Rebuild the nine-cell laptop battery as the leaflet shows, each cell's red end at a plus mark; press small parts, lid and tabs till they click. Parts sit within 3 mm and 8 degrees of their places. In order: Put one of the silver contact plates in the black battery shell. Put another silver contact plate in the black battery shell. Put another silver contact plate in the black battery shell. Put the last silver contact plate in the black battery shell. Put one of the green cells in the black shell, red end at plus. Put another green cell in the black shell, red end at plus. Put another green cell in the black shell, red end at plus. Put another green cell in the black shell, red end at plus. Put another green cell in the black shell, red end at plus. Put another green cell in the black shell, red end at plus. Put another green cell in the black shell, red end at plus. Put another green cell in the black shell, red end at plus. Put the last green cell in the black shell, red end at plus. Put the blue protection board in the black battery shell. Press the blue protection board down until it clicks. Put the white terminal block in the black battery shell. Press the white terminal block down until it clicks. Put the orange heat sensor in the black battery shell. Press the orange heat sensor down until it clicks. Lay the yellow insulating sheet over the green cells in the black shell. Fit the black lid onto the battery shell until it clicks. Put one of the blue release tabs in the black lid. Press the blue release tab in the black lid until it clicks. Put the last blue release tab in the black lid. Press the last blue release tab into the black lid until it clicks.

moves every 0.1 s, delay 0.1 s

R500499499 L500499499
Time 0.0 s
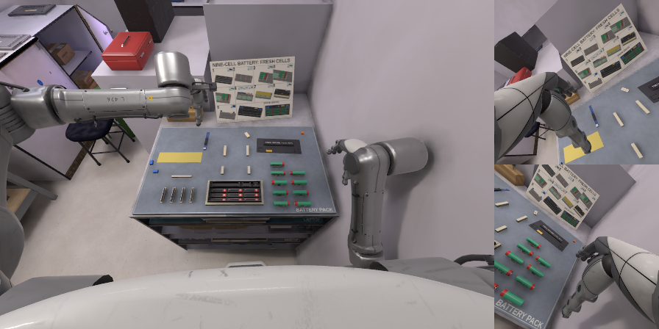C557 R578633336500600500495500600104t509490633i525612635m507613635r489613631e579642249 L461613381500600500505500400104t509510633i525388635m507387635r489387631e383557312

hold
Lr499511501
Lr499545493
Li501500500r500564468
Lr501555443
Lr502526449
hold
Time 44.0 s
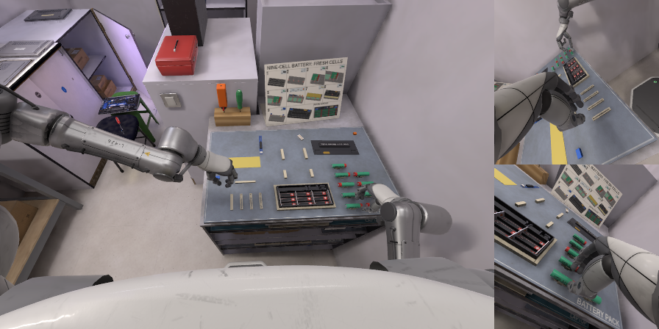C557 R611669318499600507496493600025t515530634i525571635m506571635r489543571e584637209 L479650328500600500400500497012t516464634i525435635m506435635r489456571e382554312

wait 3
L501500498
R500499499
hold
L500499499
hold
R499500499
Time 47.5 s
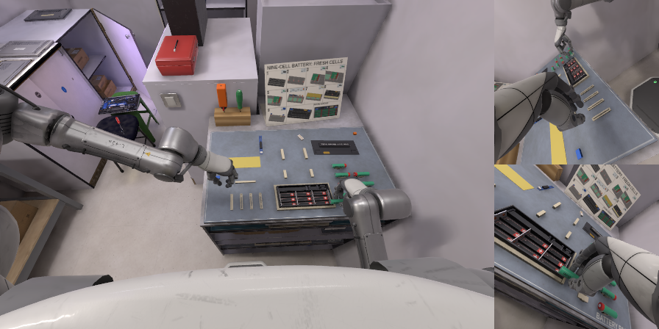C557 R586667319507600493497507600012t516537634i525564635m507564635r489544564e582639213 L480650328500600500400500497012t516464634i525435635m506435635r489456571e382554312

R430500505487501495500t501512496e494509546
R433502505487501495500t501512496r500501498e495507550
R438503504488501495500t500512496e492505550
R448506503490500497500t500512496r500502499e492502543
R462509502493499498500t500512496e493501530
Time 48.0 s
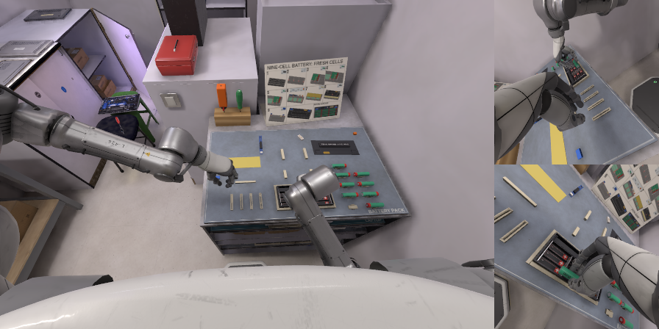C557 R552668321517594472501529596012t516536633i525564635m507564635r489546561e579643235 L480650328500600500400500497012t516464634i525435635m506435635r489456571e382554312

R477508500496500499500t500512496e493501517
R490504499t500512496e495501507
Rt500512496e498500502
Rt500512496
Rt500512497
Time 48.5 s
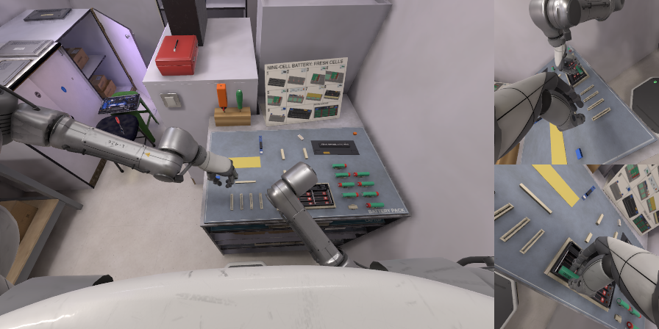C557 R544670321519592467502534594012t516536633i525564635m507564635r489547560e576643243 L480650328500600500400500497012t516464634i525435635m506435635r489456571e382554312

Rt500512497
R501499499t500512496
R502500499t500513496
Rt500513496
Rt500512496
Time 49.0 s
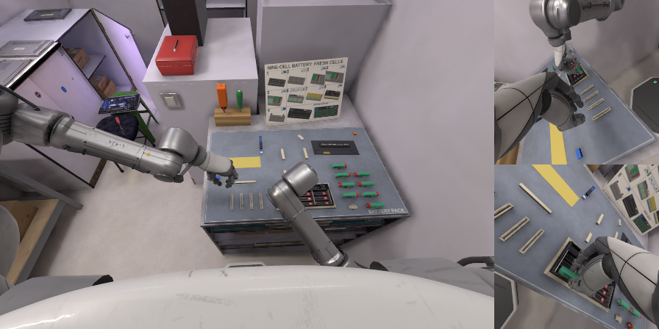C557 R544671321518593467502534594012t516536634i525564635m507564635r489547560e576643243 L480650328500600500400500497012t516464634i525435635m506435635r489456571e382554312

Rt500512496
Rt500512496
Rt500512496
R501503499t500512496
R502507499t500512496
R502507499t500512496
R500504499t500512496
R498502499t500512496
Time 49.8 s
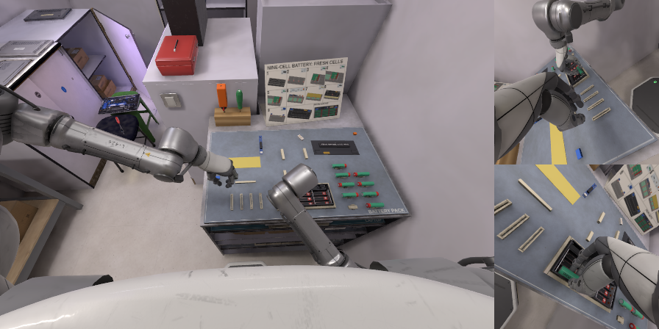C557 R545673321518592467502534594012t516536634i525564635m507564635r489547560e577643242 L480650328500600500400500497012t516464634i525435635m506435635r489456571e382554312

R497500499500500501500t500512496
R498499499500500503500t500512496
R500499499500500504500t500512496
R502500499500500507500t500512496
R503500499500500510500t500512496
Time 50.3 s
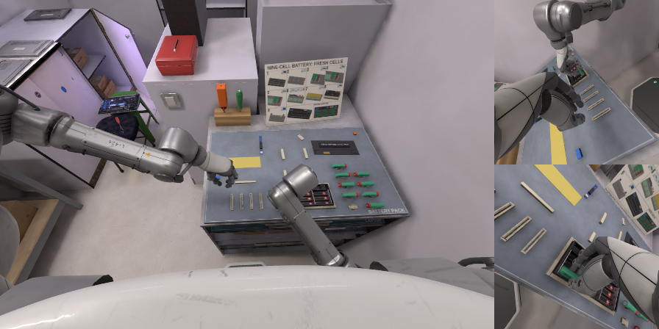C557 R543674321515593466500534594012t516536634i525564635m507564635r489547560e577643241 L480650328500600500400500497012t516464634i525435635m506435635r489456571e382554312

R503500499499500511500t500512496
R503501499500500509500t500512496
R502502499t500512496
R501503499t499512497
R500502499500500499500t499512497
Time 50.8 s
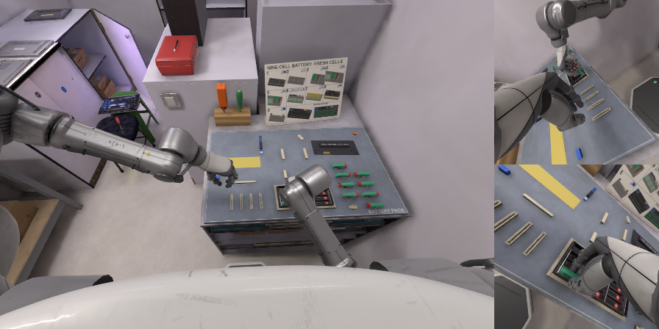C557 R544675321501594466495534594012t516536634i525564635m507564635r489547560e578643237 L480650328500600500400500497012t516464634i525435635m506435635r489456571e382554312

Rt499512496
Rt499512496
Rt499512496
Rt499509497i499495498m500495498
Rt500503499i500498499m500498499
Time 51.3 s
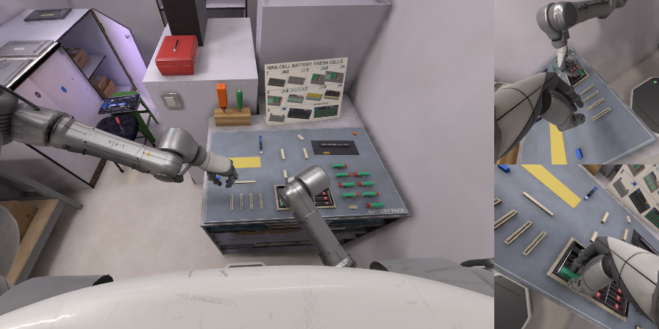C557 R544675321502594466495534594012t516536634i525564635m507564635r489547560e578643237 L480650328500600500400500497012t516464634i525435635m506435635r489456571e382554312

Rt500499500i500501500m500501500
hold
Rt500499500i500501500m500501500
Ri500501500m500501500
Rt500497500i500503500m500503500
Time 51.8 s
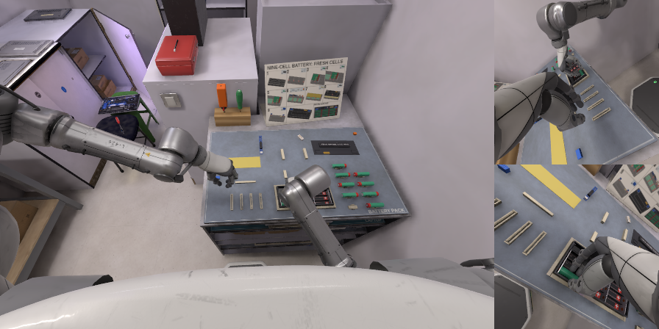C557 R544675321502594466495534594014t516535634i525565635m507565635r489547560e578643237 L480650328500600500400500497012t516464634i525435635m506435635r489456571e382554312

hold
Ri500503500m500503500r500498505
hold
R502498499500499500500r500499506
R506487498500492500500r500499506
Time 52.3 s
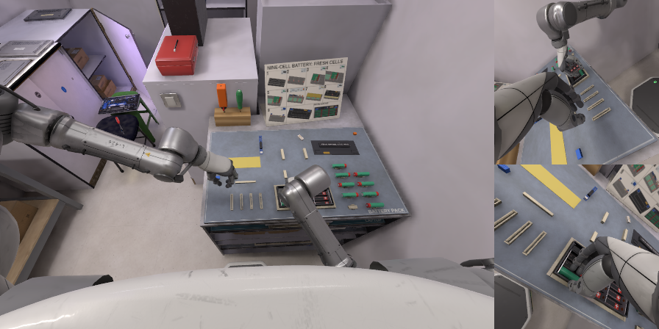C557 R544675321502594466495534594021t516532634i525569635m507569635r489545564e578643237 L480650328500600500400500497012t516464634i525435635m506435635r489456571e382554312

R514476498501483500500r500499505
R528477498502470501500r500498504
R540484496502458502500r500499502
R546489495502453502500
R546493495502452502500
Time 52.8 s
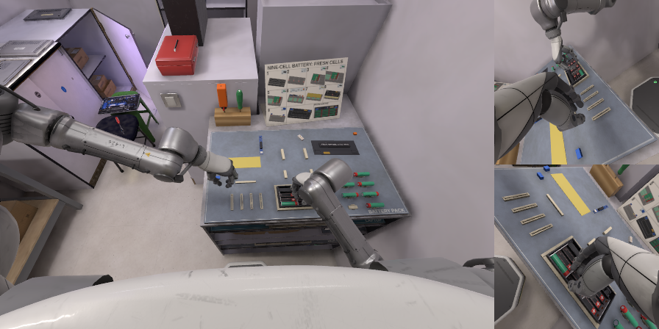C557 R555667320515595472456532584021t516532634i525569635m507569635r489543571e597637240 L480650328500600500400500497012t516464634i525435635m506435635r489456571e382554312

R544496495501451503500e563460507
R543497495500451503500e555458508
R543498496500451504500e548457511
R543498496500452504500e541457514
R543499495500452503500e534460516
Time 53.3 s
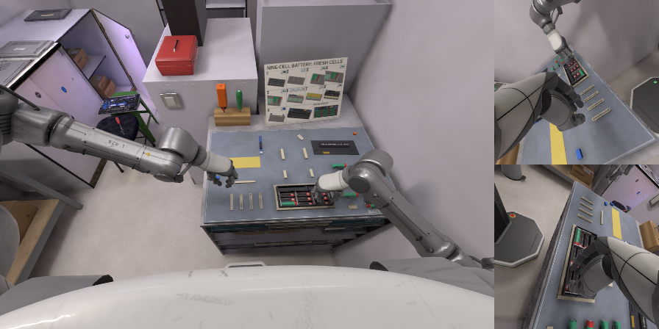C557 R579665319527596495405528517021t516532634i525569635m507569635r489543571e628616243 L480650328500600500400500497012t516464634i525435635m506435635r489456571e382554312

R543499495499451503500e527464518
R543500496498451503500e520468520
R544500496498451503500e516470520
R546501496497452502500e513473519
R547501496497452501500e510477517
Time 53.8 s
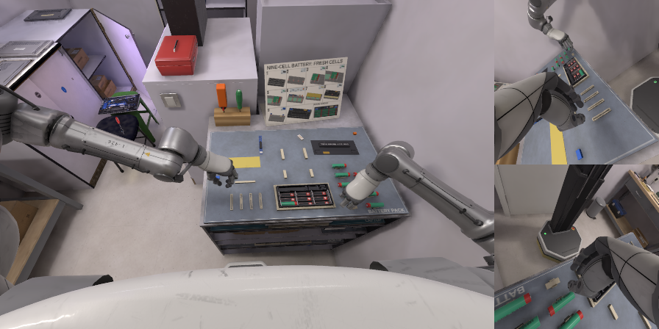C557 R601666318516597516427522435021t516532634i525569635m507569635r489543571e642597251 L480650328500600500400500497012t516464634i525435635m506435635r489456571e381554312

R546502497497455500500
R543503497498459500500
R534506497498467500500
R524508498498476499500
R512505498499487498500
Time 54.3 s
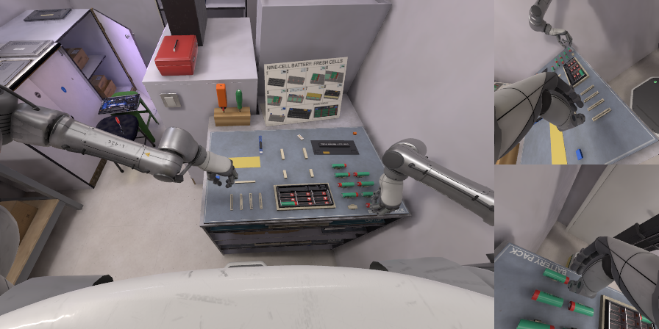C557 R624668317500598518494518402021t516532634i525569635m507569635r489543571e647586256 L480650328500600500400500497012t516464634i525435635m506435635r489456571e381554312

R504501499
hold
hold
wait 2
R498499499
R498498499
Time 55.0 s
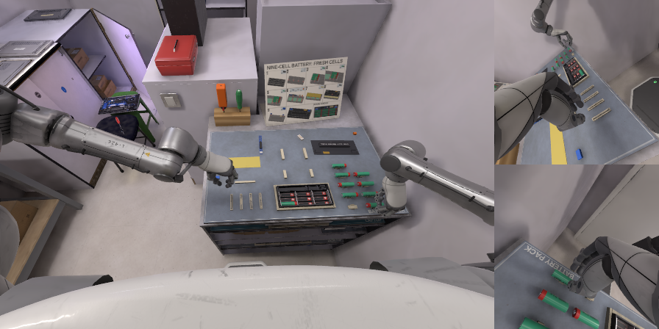C557 R627670317499599517505517402021t516532634i525569635m507569635r489543571e647586256 L480650328500600500400500497012t516464634i525435635m506435635r489456571e381554312

R498498499
hold
hold
hold
R504506500t500498500i500502500m500502500
R508512501
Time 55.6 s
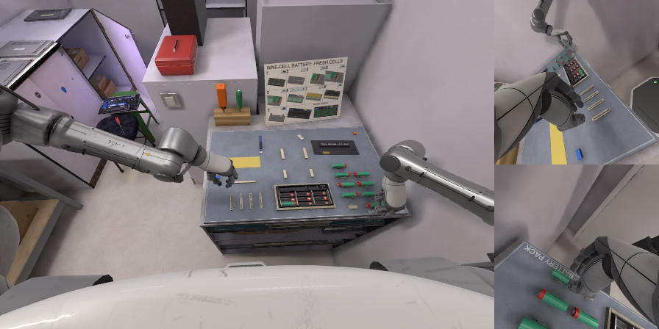C557 R627669317499599517505517402021t516532634i525569635m507569635r489543571e647586256 L480650328500600500400500497012t516464634i525435635m506435635r489456571e381554312

R506513502
R501511501
R499509500501500500500
R499506500
hold
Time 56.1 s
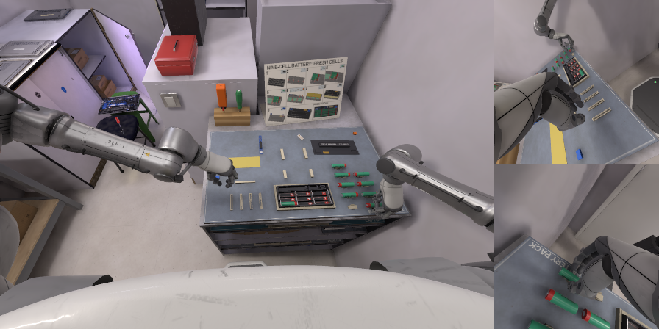C557 R629676318499598517505517402025t515530634i525571635m507571635r489543571e645589257 L480650328500600500400500497012t516464634i525435635m506435635r489456571e381554312

hold
hold
Rt500502500i500498500m500497500
Rt501504500i500496500m500495500
hold
Rt500503500i500496500m500495500
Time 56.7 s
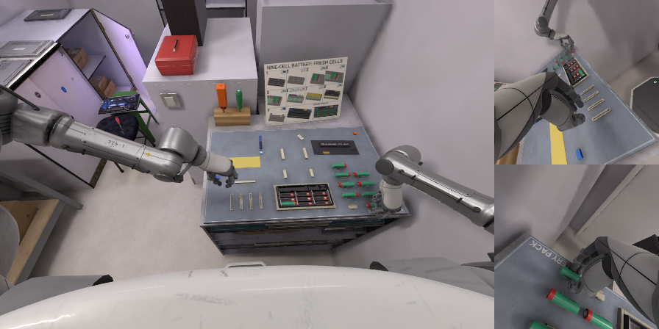C557 R629677318499598518505518402020t516533634i525569635m507568635r489543571e645590258 L480650328500600500400500497012t516464634i525435635m506435635r489456571e381554312

Rt500503500i500496500m500495500
Ri500496500m500495500
Rt500498500i500496500m500500499
Rt500503499i500499499m499498498
Rt501509498i499497499m499495498r500500498
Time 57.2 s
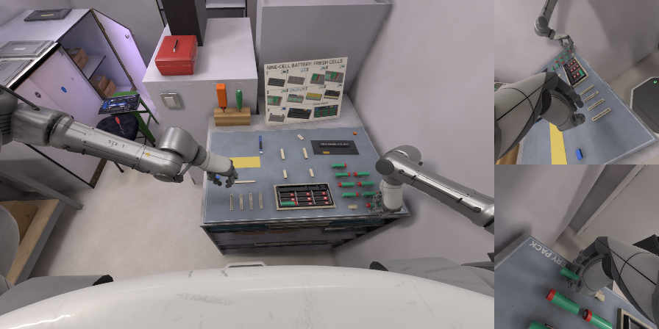C557 R629677318499598518505518402016t516533634i526564636m507565635r489543571e645590258 L480650328500600500400500497012t516464634i525435635m506435635r489456571e381554312

Rt501515496i499496498m499493498r500500497
R495492499500504500500t501514496i499495498r500500497
R489480500500512501500t501513496i499493498m500492497r500500497
R477475501501524501500t501513496r500500497
R461479502502537502500t501513496r500500497
